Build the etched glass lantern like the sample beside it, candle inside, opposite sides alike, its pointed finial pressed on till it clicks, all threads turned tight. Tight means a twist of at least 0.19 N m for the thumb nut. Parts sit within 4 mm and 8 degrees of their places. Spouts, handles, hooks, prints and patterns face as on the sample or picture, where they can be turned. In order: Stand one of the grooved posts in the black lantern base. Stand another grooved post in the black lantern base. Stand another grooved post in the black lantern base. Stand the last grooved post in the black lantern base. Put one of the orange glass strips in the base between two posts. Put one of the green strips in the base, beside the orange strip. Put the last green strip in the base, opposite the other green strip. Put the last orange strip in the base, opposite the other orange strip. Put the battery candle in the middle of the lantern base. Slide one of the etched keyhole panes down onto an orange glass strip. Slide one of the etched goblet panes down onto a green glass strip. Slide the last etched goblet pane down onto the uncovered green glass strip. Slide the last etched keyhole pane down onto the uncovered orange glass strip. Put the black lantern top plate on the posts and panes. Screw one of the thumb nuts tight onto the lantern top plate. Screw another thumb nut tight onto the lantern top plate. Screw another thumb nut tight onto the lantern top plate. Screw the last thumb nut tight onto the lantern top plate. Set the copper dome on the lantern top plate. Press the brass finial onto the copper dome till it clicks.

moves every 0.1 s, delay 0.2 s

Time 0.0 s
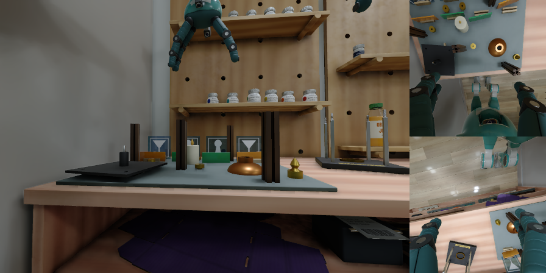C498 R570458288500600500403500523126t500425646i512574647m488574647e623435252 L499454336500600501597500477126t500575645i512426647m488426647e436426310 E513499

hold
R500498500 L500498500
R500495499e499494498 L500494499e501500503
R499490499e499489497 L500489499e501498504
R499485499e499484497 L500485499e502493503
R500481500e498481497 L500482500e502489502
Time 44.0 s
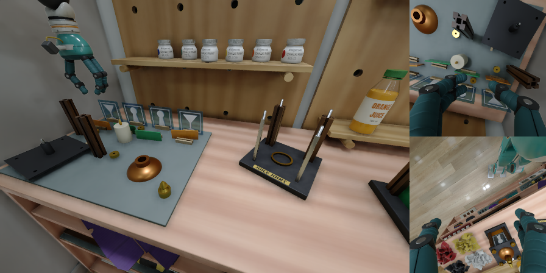C532 R587484197500600500430500571126t500425646i512574647m488574647e588438124 L404532375505600499401505509037t500528645i512473647m488473647e387446308 E545532

L451504510500493501500
L457504509501493501500
L470505506501495500500
L483506503
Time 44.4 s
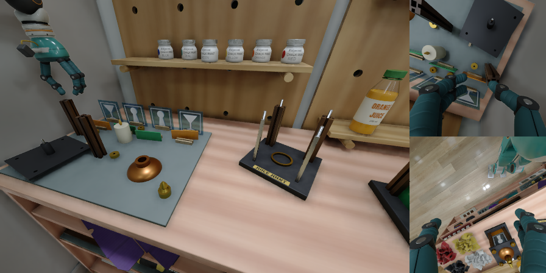C531 R587484199500600500429500570126t500425646i512574647m488574647e589439126 L380534378505600500400505497037t500528645i512473647m488473647e388447310 E545532

L493504501
hold
hold
hold
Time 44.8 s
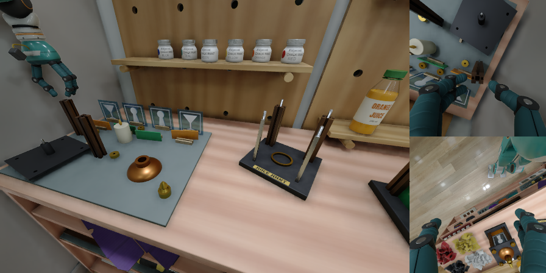C532 R587484197500600500430500571126t500425646i512574647m488574647e588439124 L378536380505600500400505497037t500528645i512473647m488473647e391448313 E545532

hold
L500505499
L500510498
L501515498
L501517499
L500515500
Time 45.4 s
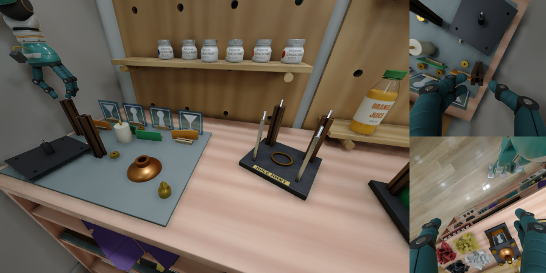C531 R587484199500600500429500570126t500425646i512574647m488574647e589439126 L375538379505600500400505495037t500528645i512473647m488473647e390449313 E545532

L499511500
L500506500
L500502500
hold
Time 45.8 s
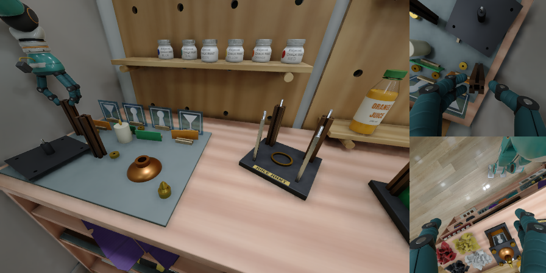C532 R587484197500600500430500571126t500425646i512574647m488574647e588439124 L378544379505600500400505497037t500528645i512473647m488473647e394451316 E545532

Lt500495500i500506500m500506500
hold
Lt500495500i500506500m500506500
Lt500495500i500506500m500506500
Lt500495500i500506500m500506500
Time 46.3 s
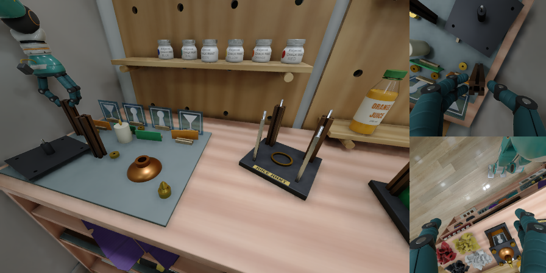C531 R587484199500600500429500570126t500425646i512574647m488574647e589439126 L376544378505600500400505495030t500524645i512477647m488477647e392451316 E545532

Lt500495500i500506500m500506500
Lt500497499i500503499m500503499
Lt500492497i500506497m500506497
Lt500487495i500509496m500509496
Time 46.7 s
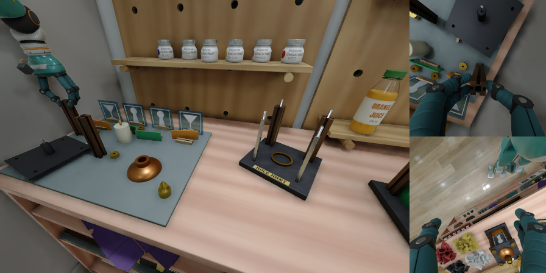C531 R587484199500600500429500570126t500425646i512574647m488574647e589439126 L376544378505600500400505495022t500521646i512482648m488482648e392451315 E545532

Lt500486494i500510496m500510496
Lt500486495i500510497
hold
Li500511496
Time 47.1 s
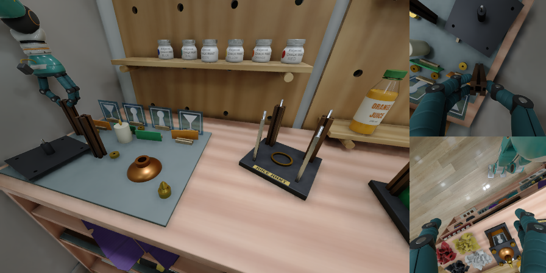C532 R587484197500600500430500571126t500425646i512574647m488574647e588439124 L379545379505600500400505497020t500520645i512482647m488482647e394451316 E545532

hold
hold
L500493500
L502485499
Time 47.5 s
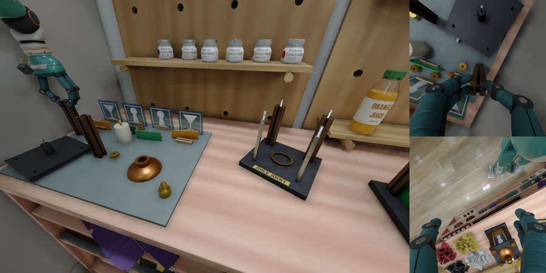C532 R587484197500600500430500571126t500425646i512574647m488574647e588439124 L378545379505600500400505497020t500520645i512483647m488482647e394451316 E545532

L511478497500502500500
L523474494500503500500
L536473491500505500500
L545476489500506500500
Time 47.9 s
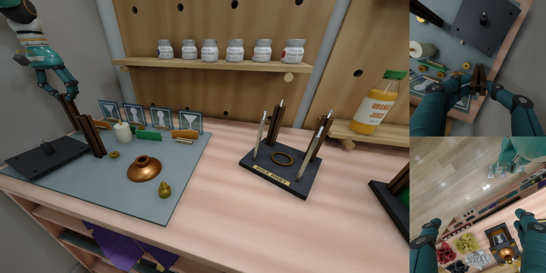C532 R587484197500600500430500571126t500425646i512574647m488574647e588439124 L383536378505600500400505499020t500520645i512483647m488482647e389447310 E545532

L549478488500507500500
L550479487500507499500
L550479486500507499500
L550480486499507500500
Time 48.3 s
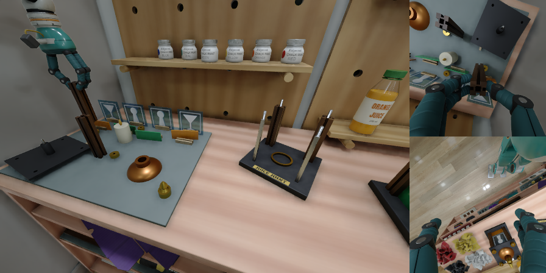C531 R587484199500600499429500570126t500425646i512574647m488574647e589439126 L401526372505600501400505507020t500520645i512483647m488482647e383444303 E545532

L550481487499507500500
L551481487499508499500
L551482487500508499500
L551483486500507500500
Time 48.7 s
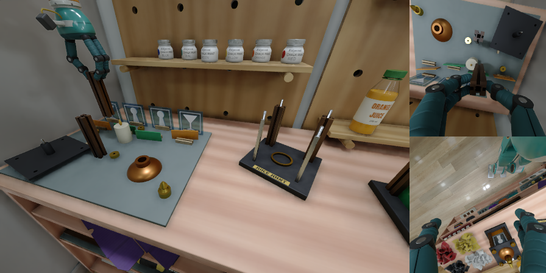C531 R587484199500600499429500570126t500425646i512574647m488574647e589439126 L422517367505600500402505518020t500520645i512483647m488482647e384443304 E545532

L551484486499507500500
L552485487499507500500
L552486487500507499500
L552486486500508499500
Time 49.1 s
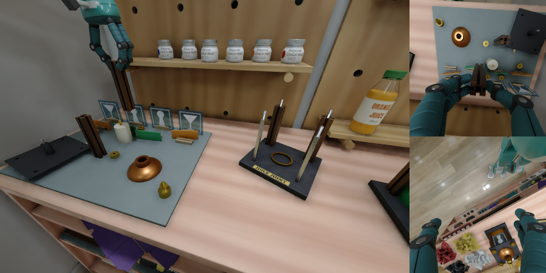C531 R587484199500600499429500570126t500425646i512574647m488574647e589439126 L444510361504600499404504528020t500520645i512483647m488482646e389443310 E545532

L552487486499508500500
L552488486499507500500
L552489486500507500500
L553489486500508500500
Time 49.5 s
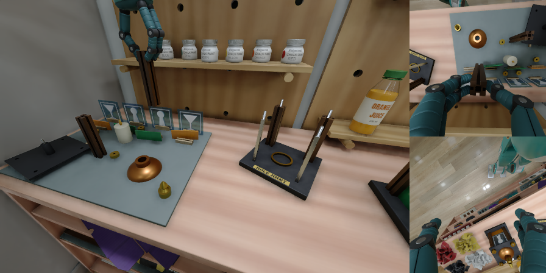C531 R587484199500600499429500570126t500425646i512574647m488574647e589439126 L467505356504600499408504539020t500520645i512483647m488482646e400443319 E545532

L553490486500508499500
L552492486500507499500e541498517
L553493487500507499500e544497515
L554493487500507500500e547498513
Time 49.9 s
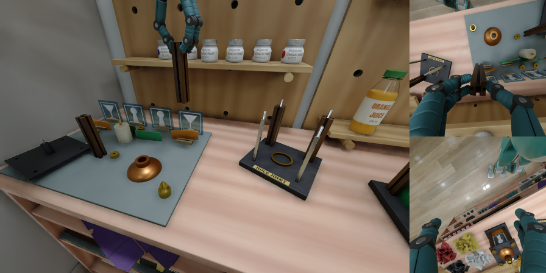C531 R587484199500600499429500570126t500425646i512574647m488574647e589439126 L489500350504600498413505549020t500520645i512483647m488482646e416444328 E545532

L553495486500508500500
L553494486500508499500
L553496486500507500500
L552497486500507500500
